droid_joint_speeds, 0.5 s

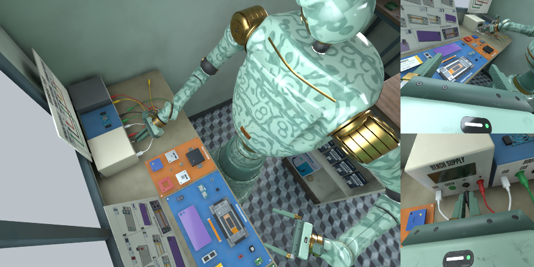R joints 3 27 -23 92 -2 -40 -124, 504 -290 45, 83 -4 -56, -5 -100 0, 10. L joints -46 40 25 111 -71 66 -114, 263 330 176, 54 -79 -29, -82 -58 3, 110. Torso joints 479. Base. Camera 536 181 961, -29 -34 -90, -84 54 7

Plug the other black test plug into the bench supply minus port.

[0.16, -0.04, -0.04, -0.18, -0.01, 0.07, -0.02, 1.00, 0.01, 0.00, 0.00, 0.00, 0.00, 0.00, 0.00, 0.00, 0.000, 0.000, 0.000, 0.000]
